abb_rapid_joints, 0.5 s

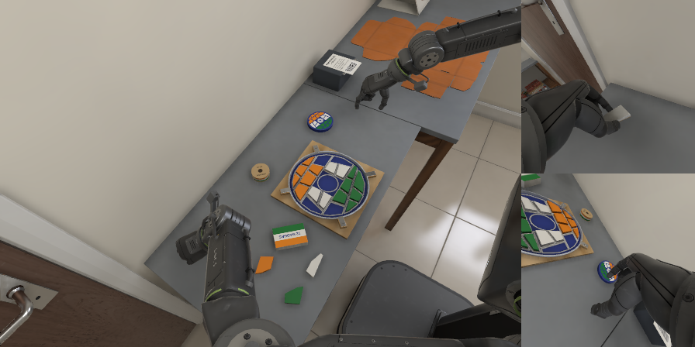R joints 108 83 -125 116 80 -37 7, 463 -328 116, 0 0 -100, 88 48 0, 37, tips 12 5 105, 13 73 105, 5 37 62, -8 34 55, -18 33 50. L joints 93 39 -123 86 47 -61 136, 641 276 67, 30 -17 -94, -51 -86 -1, 9, tips 13 -22 104, 13 -53 105, 5 -36 60, -8 -34 53, -18 -33 48. Torso joints 675. Base. Camera 301 350 757, 39 -40 -83, -81 -58 -9
T_ROB_R: MoveAbsJ [107.9,83.4,-124.8,116.0,80.1,-36.8,6.6], vmax, fine, tool0;
T_ROB_R: g_MoveTo 37.1;
T_ROB_R: Set_thumb [12.4,5.2,104.7];
T_ROB_R: Set_index [12.8,72.7,105.5];
T_ROB_R: Set_middle [5.3,37.0,61.9];
T_ROB_R: Set_ring [-8.0,33.6,55.2];
T_ROB_R: Set_little [-18.2,32.8,49.5];
T_ROB_L: MoveAbsJ [93.1,39.2,-122.5,85.5,46.8,-60.9,135.6], vmax, fine, tool0;
T_ROB_L: g_MoveTo 9.5;
T_ROB_L: Set_thumb [12.8,-22.4,104.2];
T_ROB_L: Set_index [12.8,-52.6,105.1];
T_ROB_L: Set_middle [5.3,-36.4,60.4];
T_ROB_L: Set_ring [-8.1,-34.4,53.0];
T_ROB_L: Set_little [-18.2,-32.8,48.1];
Set_torso [674.7];
Set_base [0.0,0.0,0.0];

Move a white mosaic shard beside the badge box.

T_ROB_R: MoveAbsJ [108.1,83.4,-124.6,116.0,80.3,-37.2,6.6], vmax, fine, tool0;
T_ROB_R: g_MoveTo 36.9;
T_ROB_R: Set_thumb [12.5,5.2,104.7];
T_ROB_R: Set_index [12.8,73.2,105.5];
T_ROB_R: Set_middle [5.2,36.9,61.4];
T_ROB_R: Set_ring [-8.0,33.6,54.6];
T_ROB_R: Set_little [-18.1,32.8,49.6];
T_ROB_L: MoveAbsJ [92.0,36.1,-123.9,105.6,38.6,-72.4,149.4], vmax, fine, tool0;
T_ROB_L: g_MoveTo 5.2;
T_ROB_L: Set_thumb [12.9,-24.9,104.4];
T_ROB_L: Set_index [12.9,-50.3,104.7];
T_ROB_L: Set_middle [5.2,-36.3,60.7];
T_ROB_L: Set_ring [-8.1,-34.0,53.4];
T_ROB_L: Set_little [-18.0,-32.8,48.7];
Set_torso [672.3];
Set_base [-0.1,0.0,0.0];
